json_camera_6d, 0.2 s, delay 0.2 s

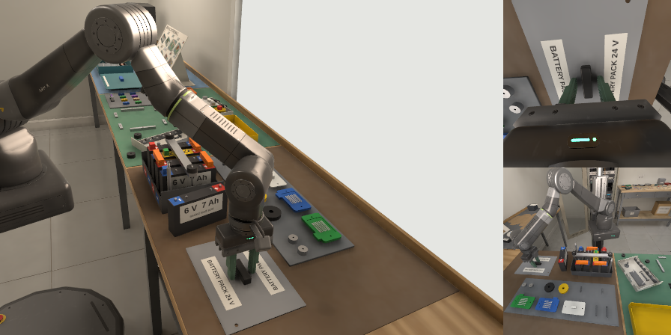R -21 222 774, -7 88 48, -89 16 -42, 38. Base. Camera 1433, 8 -87 -48
{"arm": {"position": [-0.021, 0.222, 0.774], "rotation": [0.444, 0.456, -0.771, -0.893, 0.157, -0.422], "gripper": 0.038}, "base": [0.000, 0.000, 0.000]}

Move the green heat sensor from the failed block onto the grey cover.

{"arm": {"position": [-0.020, 0.192, 0.759], "rotation": [0.394, 0.465, -0.792, -0.916, 0.130, -0.380], "gripper": 0.032}, "base": [0.000, 0.000, 0.000]}
